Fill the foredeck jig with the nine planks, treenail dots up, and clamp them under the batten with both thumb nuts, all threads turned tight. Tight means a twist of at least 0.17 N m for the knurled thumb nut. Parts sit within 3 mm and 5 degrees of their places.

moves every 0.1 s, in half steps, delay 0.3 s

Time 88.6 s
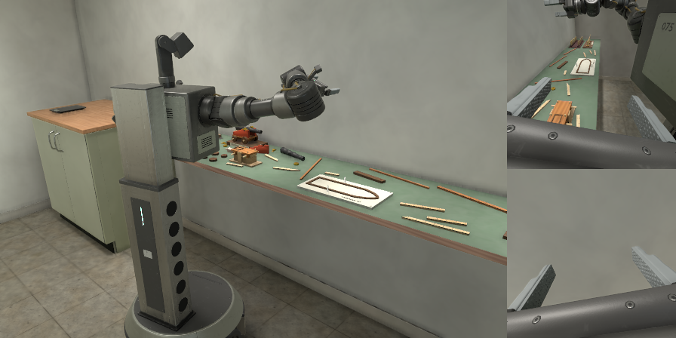C519 R575565686569508572565537434110e538561572 L432592734577514437436521426110e324616783

hold
R500494500 L500494500
R500482500e500482500 L500482500e500482500
R500464500e500464500 L500464500e500464500
R500446500e500448500 L500448500e500450500
R498440499e501444503 L498440499e503446504
R498444499e499448502 L500444500e503448504
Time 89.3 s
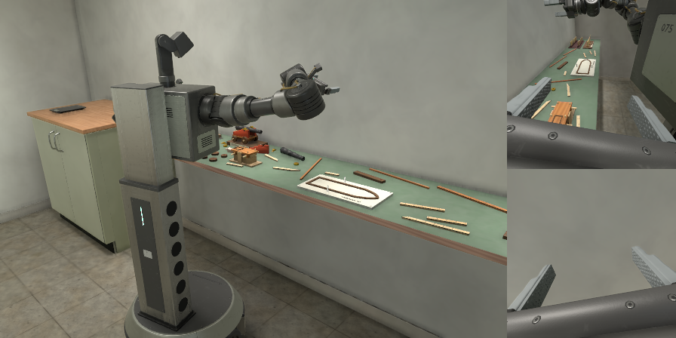C519 R575561686569508572565537434110e538558572 L432588734577514437436521426110e325612783

R500452500e500454500 L500452500e502454501
R500458500e500456500 L500458500e498456499
R500466500e501462498 L500466500e496460495
R500480500e501476498 L500480500e496474495
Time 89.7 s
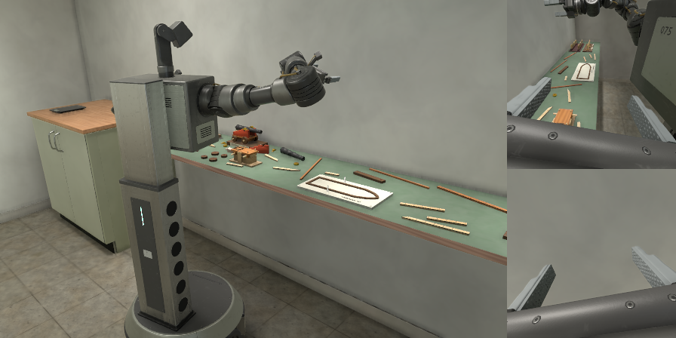C519 R575551686569508572565537434110e538548573 L432578734577514437436521426110e325602784

hold
hold
hold
R500500500
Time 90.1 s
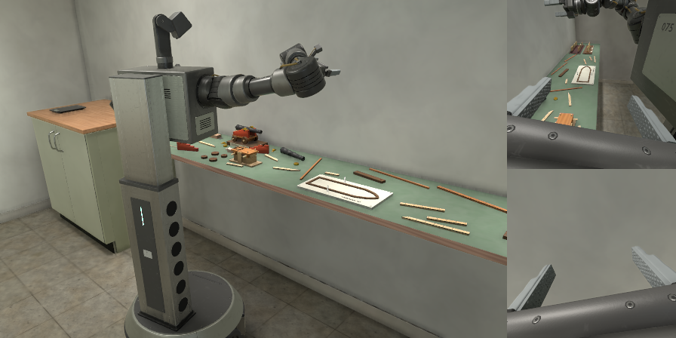C519 R575546686569508572565537434110e539542572 L432574734577514437436521426110e324597783

hold
B500500504
B500500518
R499500502 B500500536
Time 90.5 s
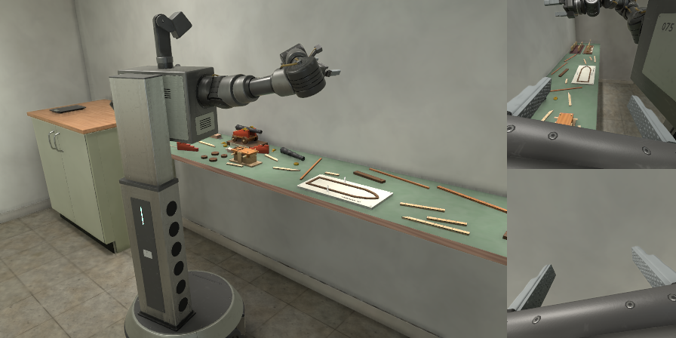C519 R575547686569508572565537434110e538542572 L432574734577514437436521426110e324597783

R497498505 L496500503 B500500549
B500500548
B500500536
L501500498 B500500517
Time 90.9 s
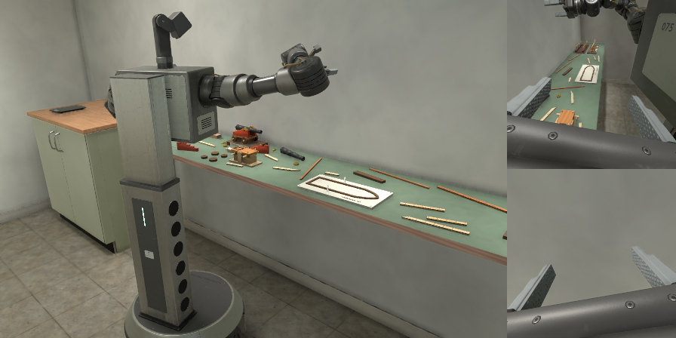C519 R571547704561508579572537441110e545542584 L423574737583514446444521420110e314597776

R504502493 L505500496
hold
hold
hold
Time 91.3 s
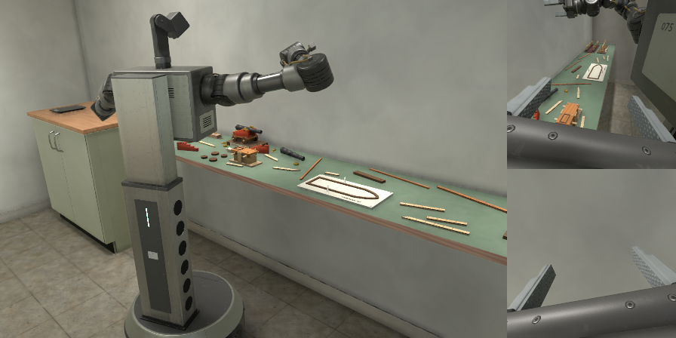C519 R568547712557508582574537444110e550542594 L419574737585514450448521417110e305597769

hold
L512516495508500502460
L528534486515500506460
L547558478524500511460
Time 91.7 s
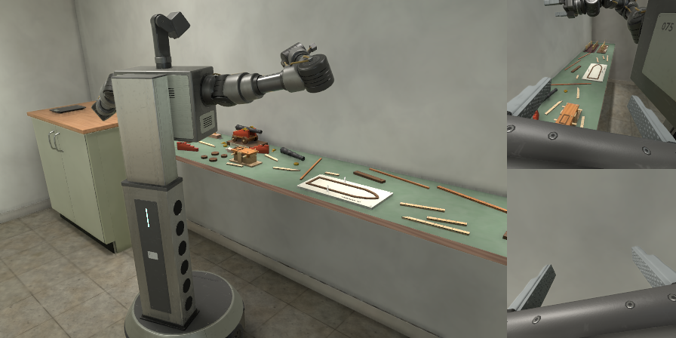C519 R568547711557508582574537444110e549542593 L419574737585514449448521417110e306597770

L559576476530498516460
L568588471535498524460e602476552
L569592470534496530460e610444558
L569596470533494536468e631436556
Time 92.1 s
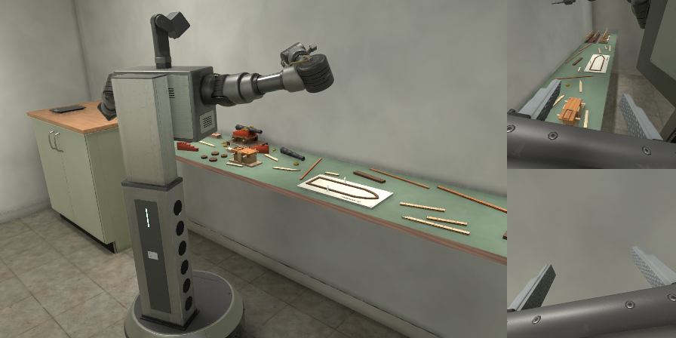C519 R568547711557508581574537444110e549542593 L429586733583529453446530422063e317598774

L568596471531492540500e658446544
L568596471527492542500e682450527
L567594471522490547500e684434515
L566596468518488551500e685406500
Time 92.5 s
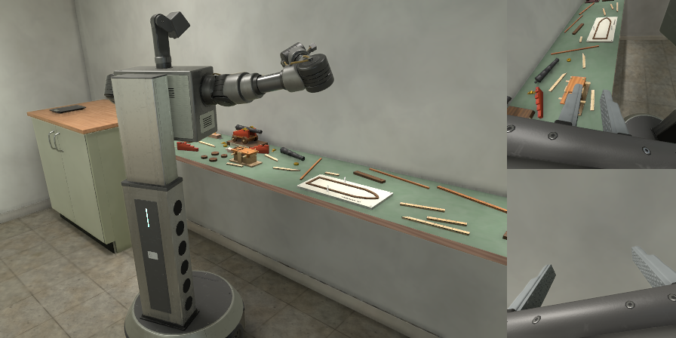C519 R568547711557508581574537444110e549542593 L443605727574557465441532426024e342589785

L564592471515486552500e678398480
L562592470509482553500e672406458
L558590470505480553500e658436441
L550584475502482547500e627460440
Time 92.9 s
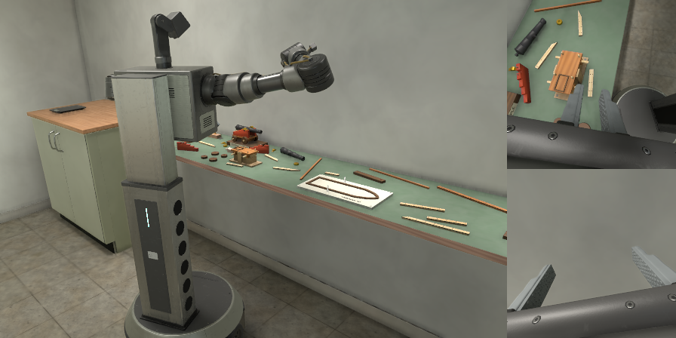C519 R568547711557508581574537444110e549542593 L454621722556579476437522425024e377574785

L540576481499486536500e590486449
L528570490499490522500
L518564496498494512500
L510560503
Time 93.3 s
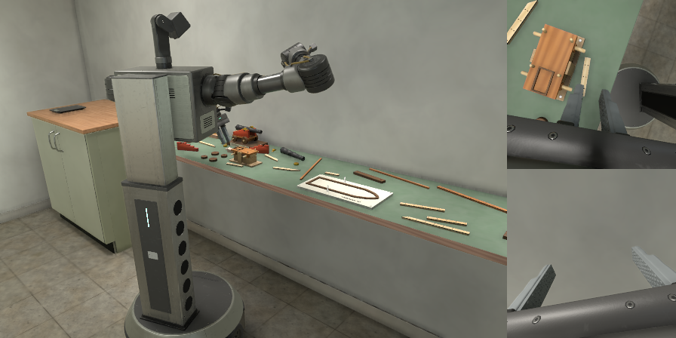C519 R569547711557508581574537444110e549543593 L465638717531594483443504418024e403565774

L507552504499498502500
L503532504
L502512501
hold
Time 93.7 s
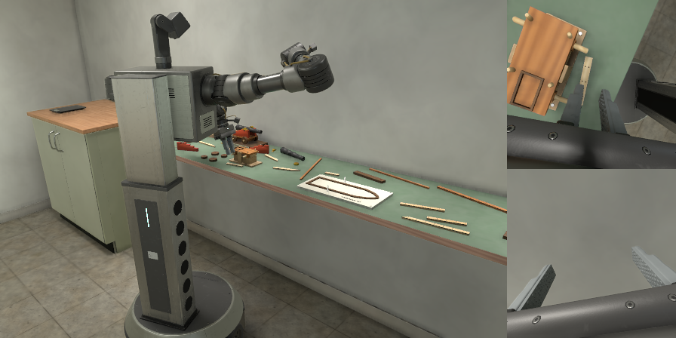C519 R568547711557508582574537444110e549543593 L468650717526595483445500417024e407572771

hold
hold
L508514498
L518530496
L521538495500502500500
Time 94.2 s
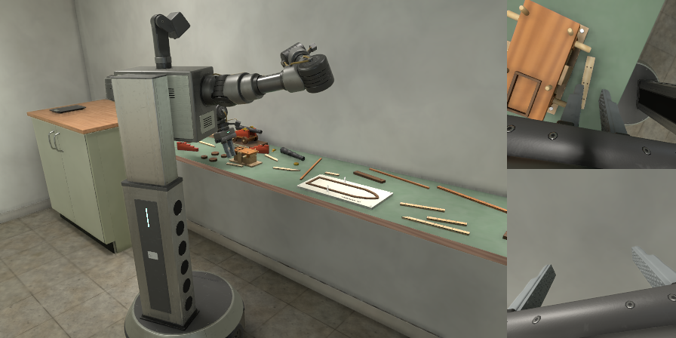C519 R568547711557508582574537444110e549543593 L468652717526595483445500416024e407573770

L520534497
L511532497
L504528500
hold
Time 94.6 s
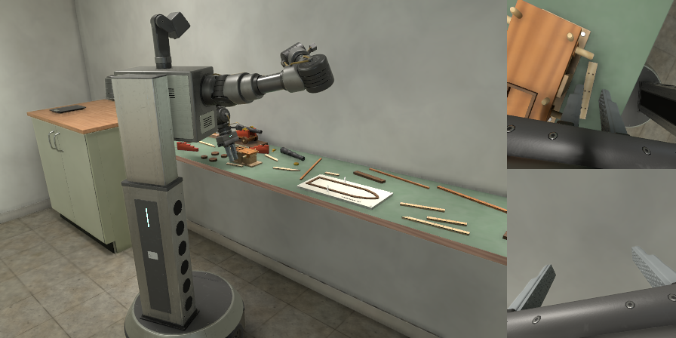C519 R569547711557508582574537444110e549543593 L471658717526595483444500417024e409578768

L499506502
hold
hold
L500502500
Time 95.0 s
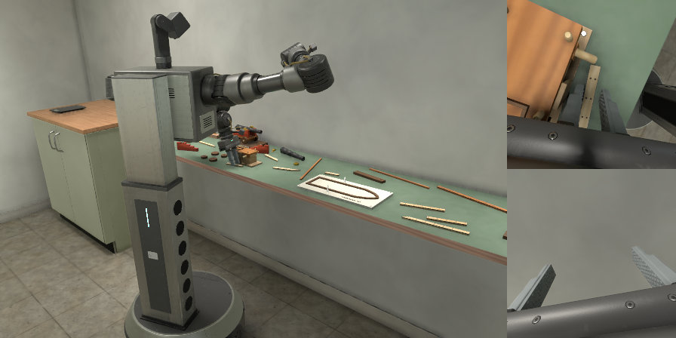C519 R568547711557508582574537444110e549543593 L472662717526595483444500417024e409580767

hold
hold
hold
L500500500500500500487
hold
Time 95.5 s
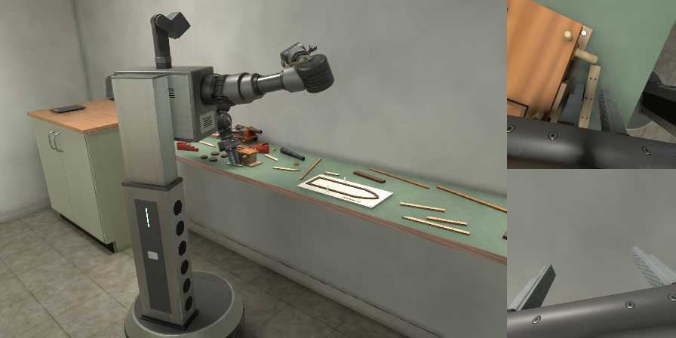C519 R568547711557508582574537444110e549543593 L472662717526595483444500417024e409581767

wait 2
L498496499
L492480493500500500496
L488458489
L487432486
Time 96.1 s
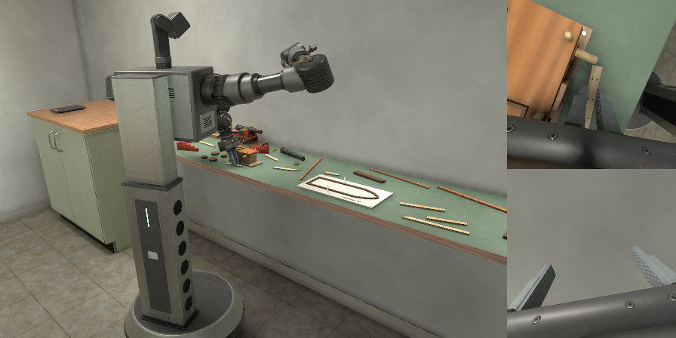C519 R568547711557508582574537444110e549543593 L472662717526595483444500417014e409581767

L488414489
L493400501500498500500
L496400520500494500500
L497420563499486502500
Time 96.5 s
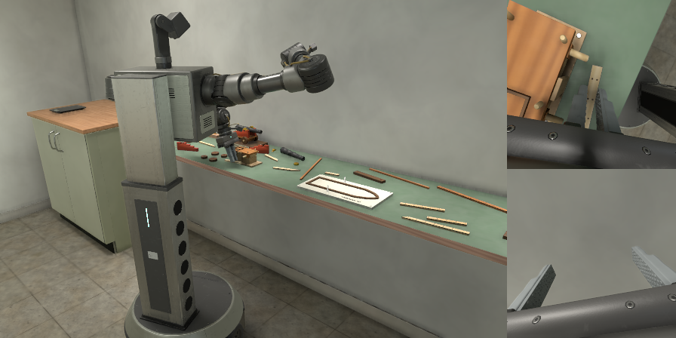C519 R568547711557508582574537444110e549543593 L470653715526595483445500417014e410573768

L498448599499480502500
L497470626500474500500
L498478632500472500500
L497482633500472500500
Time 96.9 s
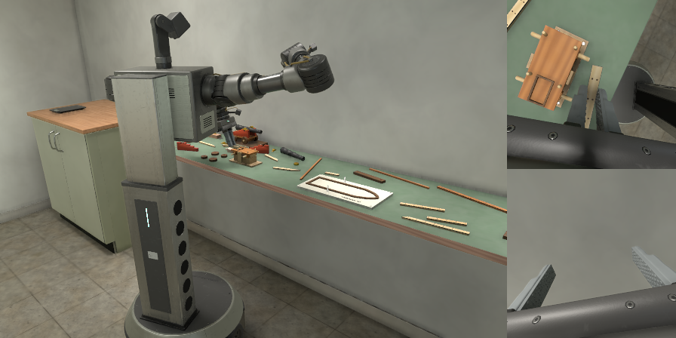C519 R569547711557508582574537444110e549543593 L469635725527595485451500413014e404561773

L499482630500472500500
L499480630501472498500
L498480632503472499500
L497482629502474501500
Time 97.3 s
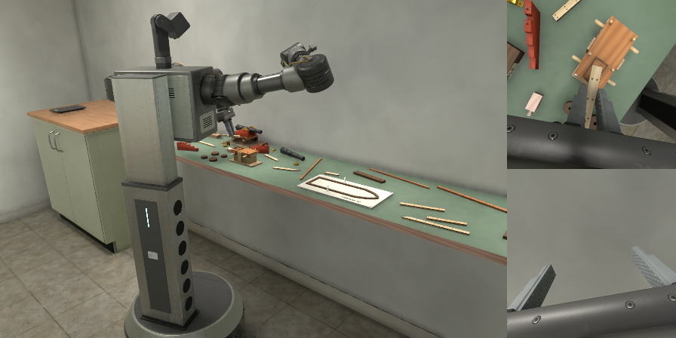C519 R568547711557508582574537444110e549543593 L469631747529595489466499406014e393558780

L498482624500474500500
L497484601500478500500
L498488574501482498500
L498494540
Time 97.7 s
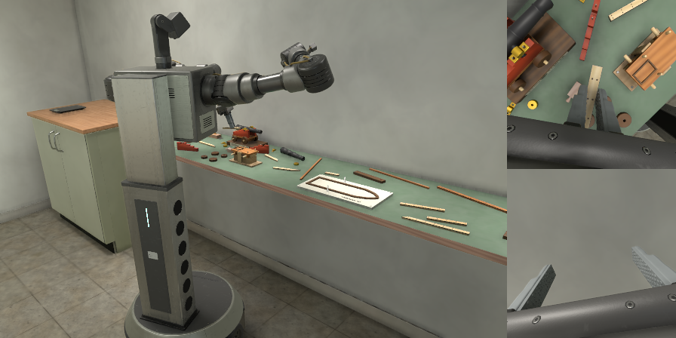C519 R568547711557508582574537444110e549543593 L468627775530595495486499401014e387555782

L500498516
hold
hold
hold
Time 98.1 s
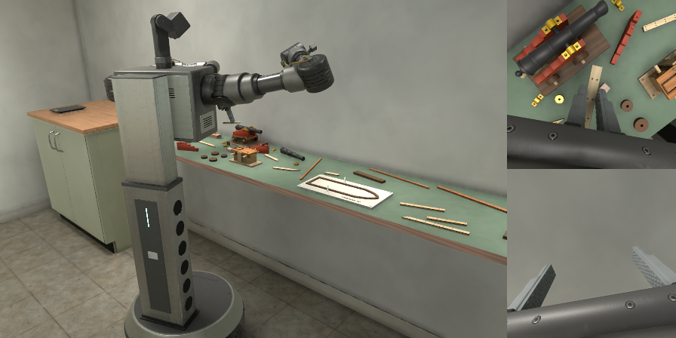C519 R568547711557508582574537444110e549543593 L468625786531595498494500400014e386554782

B500500498
B500500493
B500500484
B500500474
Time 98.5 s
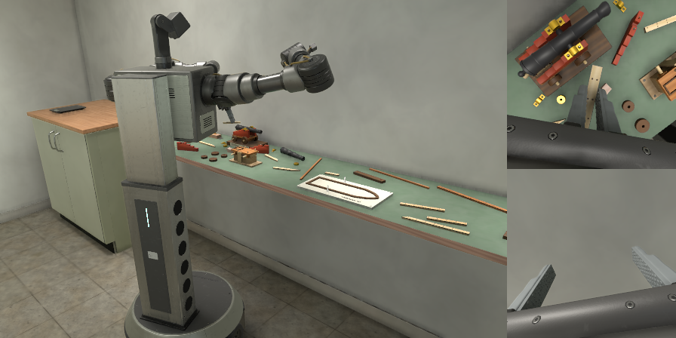C519 R569547711558508581574537444110e549543593 L468625786531595498494500400014e386554782

R502500496e492486493 B500500465
L502498496 B500500458
R500500496 B500500451
L501500498 B500500444
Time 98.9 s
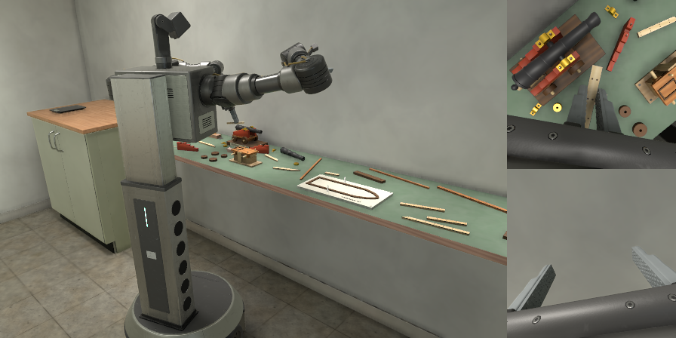C519 R572547700563508578570537439110e544542583 L477625781531595496487500401014e395554783

B500500438
R501500498 L501500498 B500500431
B500500426
Re496492500 B500500422
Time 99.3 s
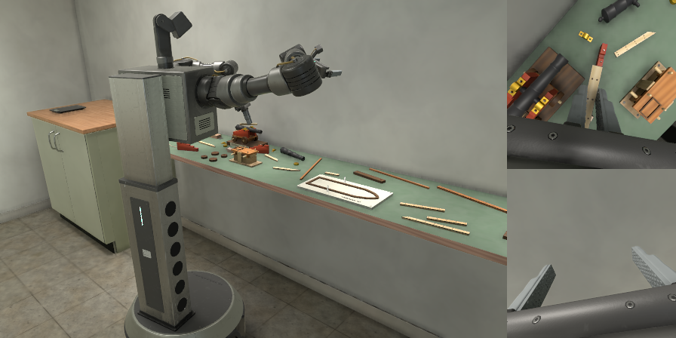C519 R578547669576508565558537427110e531541562 L499625766530595490469500405014e415554783

R496498498 B500500419
R496498498 B500500416
L500498500 B500500414
B500500414
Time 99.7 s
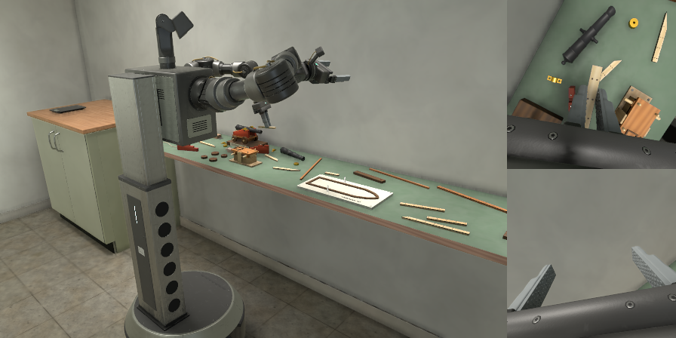C519 R577547634587508549543537417110e507540536 L519626745527595484451500413014e444554778

B500500413
B500500414
B500500416
B500500420
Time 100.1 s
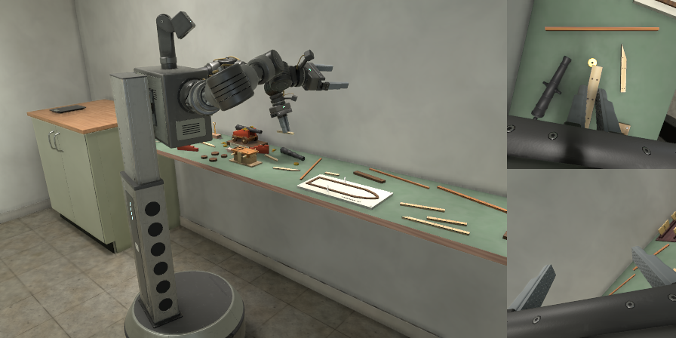C519 R567547592596508526521537409110e474540515 L539625714523595478431500427014e474554764

B500500424
L499500502 B500500427
B500500433
R501500503 L499500502 B500500439
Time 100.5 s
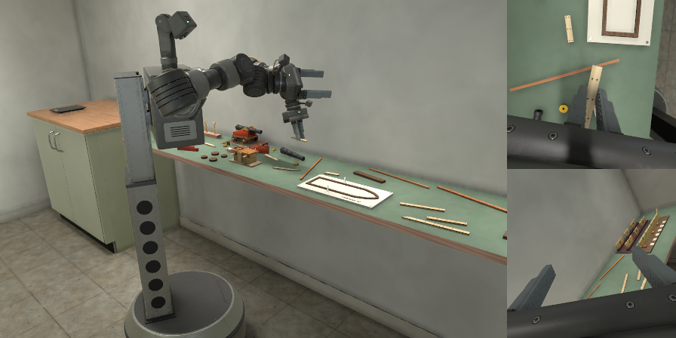C519 R545547552600508500497537407110e439540502 L550625677516595473415500448014e498554745

B500500446
B500500454
L501500503 B500500461
B500500469
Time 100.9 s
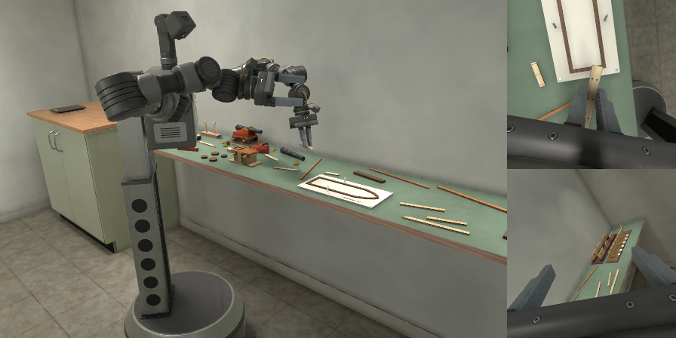C519 R526547529598508483481537409110e412540499 L551625652511595471407500463014e513554727

R501500503e506506497 L501500503 B500500477
Re509508496 B500500486
R504498505e514520492 L500500504
Re510514494
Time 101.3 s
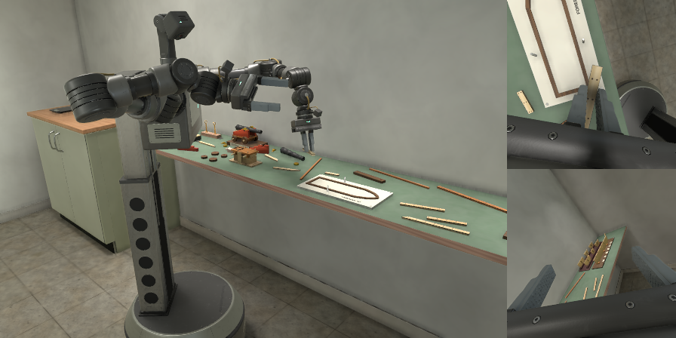C519 R516547520596508475474537411110e397540498 L551625640509595470404500471014e519554716

hold
R500500500
hold
hold
